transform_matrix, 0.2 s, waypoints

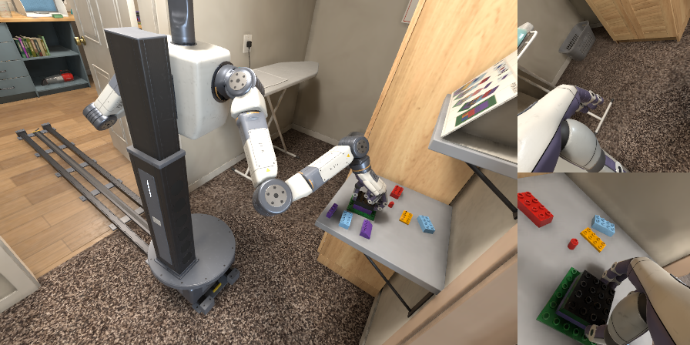R 208 -673 43, 0 -1 -100, 4 -100 1, 57, tips 15 11 124, 24 83 125, 6 83 124, -10 43 56, -22 41 51. L 319 301 -11, 0 0 -100, -77 64 0, 96, tips 15 12 123, 21 -106 124, 4 -106 125, -13 -107 122, -28 -104 102. Camera -552 -631 610, 71 37 -60, 53 -85 10
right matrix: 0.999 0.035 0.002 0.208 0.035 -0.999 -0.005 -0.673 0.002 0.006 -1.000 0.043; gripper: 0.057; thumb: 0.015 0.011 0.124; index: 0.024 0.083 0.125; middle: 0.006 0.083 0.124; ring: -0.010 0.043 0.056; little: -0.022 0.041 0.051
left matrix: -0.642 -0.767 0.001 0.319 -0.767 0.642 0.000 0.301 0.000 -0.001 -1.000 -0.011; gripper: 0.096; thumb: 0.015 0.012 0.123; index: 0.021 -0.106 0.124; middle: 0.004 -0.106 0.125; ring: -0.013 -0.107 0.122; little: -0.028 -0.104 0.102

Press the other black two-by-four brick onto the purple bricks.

right matrix: 0.999 0.035 0.000 0.208 0.035 -0.999 0.005 -0.672 0.000 -0.005 -1.000 0.041; gripper: 0.042; thumb: 0.016 0.033 0.120; index: 0.023 0.072 0.124; middle: 0.006 0.072 0.122; ring: -0.011 0.043 0.055; little: -0.021 0.041 0.051
left matrix: -0.643 -0.766 0.001 0.320 -0.766 0.643 0.000 0.300 -0.001 0.000 -1.000 -0.011
